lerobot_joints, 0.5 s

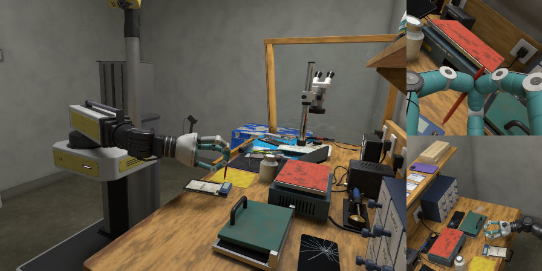R joints -70 11 11 83 -49 5, 96 651 128, -47 88 -9, 88 47 0, 1, tips 0 -9 132, 6 6 132, -6 5 133. Torso joints 431. Camera 721 896 341, -86 -45 -24, -47 88 4
{"j1.pos": -69.6, "j2.pos": 11.5, "j3.pos": 11.5, "j4.pos": 83.0, "j5.pos": -48.5, "j6.pos": 4.9, "grip.pos": 1, "thumb_x.pos": 0.0, "thumb_y.pos": -9.4, "thumb_z.pos": 132.2, "index_x.pos": 5.9, "index_y.pos": 5.9, "index_z.pos": 132.3, "middle_x.pos": -5.5, "middle_y.pos": 5.3, "middle_z.pos": 132.7, "t1.pos": 431.1}

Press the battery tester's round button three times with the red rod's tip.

{"done": true}
